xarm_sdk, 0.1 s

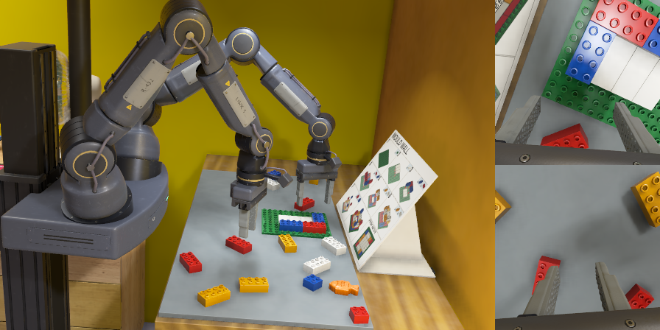R 408 -85 100, 0 0 -100, -29 -96 0, 39. L 578 220 69, 0 0 -100, -91 -41 0, 80. Base. Camera 475 -1299 666, -6 95 -32, 99 9 7
right.set_servo_cartesian([408.1, -85.1, 99.6, -180.0, -0.1, -16.9])
right.set_gripper_position(300)
left.set_servo_cartesian([578.2, 219.5, 68.6, -179.8, 0.0, -65.7])
left.set_gripper_position(615)
base.move(0.0, 0.0, 0.0)

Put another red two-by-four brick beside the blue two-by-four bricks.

right.set_servo_cartesian([408.1, -85.2, 99.5, -180.0, -0.1, -16.9])
left.set_servo_cartesian([568.3, 255.2, 67.9, -179.8, 0.1, -52.2])
base.move(-0.1, -0.1, 0.0)
